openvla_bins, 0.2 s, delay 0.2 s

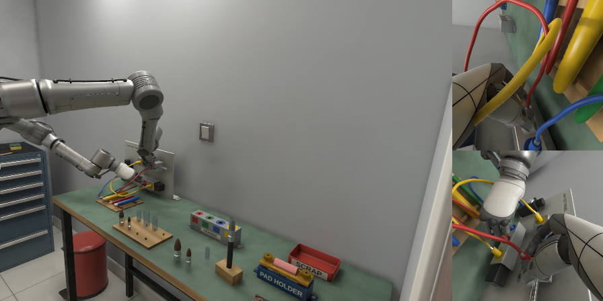R -373 89 1340, 22 84 49, -73 -19 66, 1, tips 18 39 122, 19 63 123, 7 49 68, -11 47 60. L -457 184 1394, 39 56 73, -80 -18 57, 0, tips 18 -40 123, 19 -63 125, 7 -48 68, -11 -46 60. Base. Camera 567, 6 -97 -22

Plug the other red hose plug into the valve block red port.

128 128 128 128 128 128 0 128 128 128 128 128 128 128 128 128 128 128 128 130 128 132 128 128 128 0 128 128 128 128 128 128 128 128 128 128 128 128 128 128 128
